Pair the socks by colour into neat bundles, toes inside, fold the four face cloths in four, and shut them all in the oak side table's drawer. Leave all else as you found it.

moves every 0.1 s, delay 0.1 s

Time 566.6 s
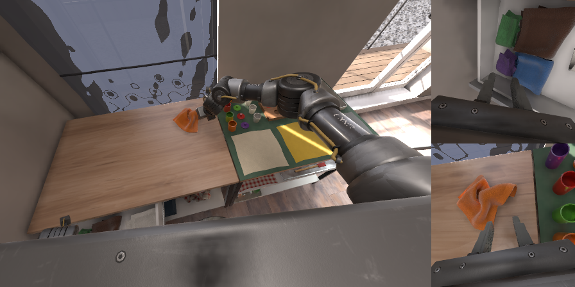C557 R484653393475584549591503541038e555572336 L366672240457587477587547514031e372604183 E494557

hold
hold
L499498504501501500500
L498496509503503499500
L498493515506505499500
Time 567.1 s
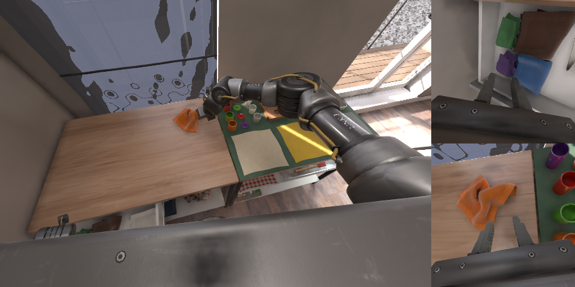C557 R484653393475584549591503541038e555572336 L366670242458588480588545514031e373604182 E494557

L498490520508507498500
L499488526510509497500
L500487530511510497500
L501486533512511497500
L501486533513511497500
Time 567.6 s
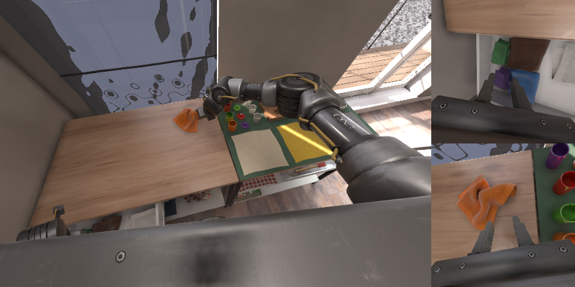C557 R484653393475584549591503541038e555572336 L366664255461592502592538507031e381611182 E494557

L502487533513511497500e529531513
L504488532512511498500e530532520
L504491531511511498500e536535526
L505493530509512498500e539535531
L506494529505514500500
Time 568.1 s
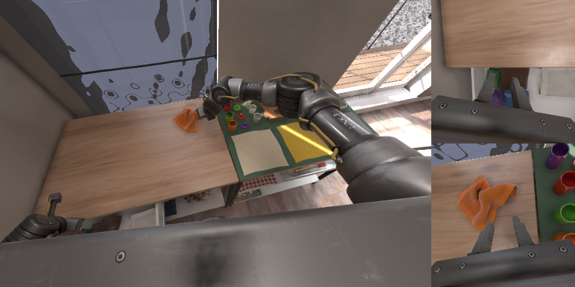C557 R484653393475584549591503541038e555572336 L368659271469591528594533497031e399629193 E494557

L507494528500516502500
L508495528498517503500
L509495528498517504500
L512496528498516503500
L514495528497516503500
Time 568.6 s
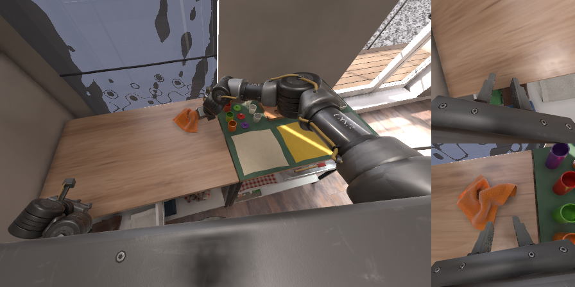C557 R484653393475584549591503541038e555572336 L372656286474590534588537469031e396632204 E494557

L515495528498516503500
L515495528498517503500
L517496528498517502500
L518496528498516502500
L520496529498516503500
